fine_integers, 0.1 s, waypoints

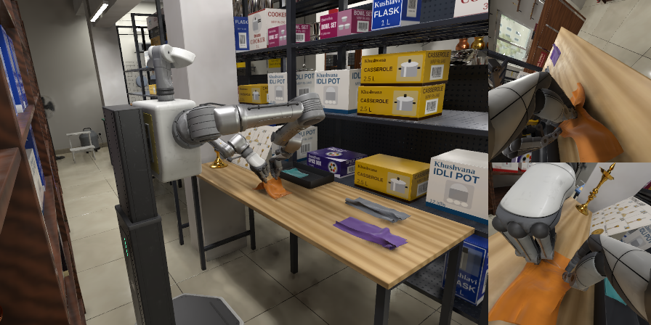R 595 40 70, -5 1 -100, 4 100 1, 0, tips 18 44 132, 18 60 134, 7 49 68, -11 46 60. L 522 40 70, 43 -1 -90, -1 100 -2, 0, tips 17 -43 136, 18 -58 136, 7 -49 68, -11 -47 61. Base. Camera -339 -1153 597, 51 81 -28, 84 -54 -6
59460,3950,6971,-554,-30879,-140,0,1766,4418,13227,1765,5988,13364,701,4887,6760,-1073,4632,6039,52201,3975,6978,-180,27008,-238,0,1717,-4304,13558,1758,-5811,13559,691,-4852,6804,-1074,-4665,6057,0,0,0

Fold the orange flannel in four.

59477,3921,7225,-479,-30850,-229,0,1768,5516,12811,1962,4663,12863,696,4898,6767,-1069,4561,6095,52254,3940,7246,-300,27003,-210,0,1822,-5573,13139,1874,-4919,13242,686,-4742,6918,-1072,-4597,6053,-54,3,0
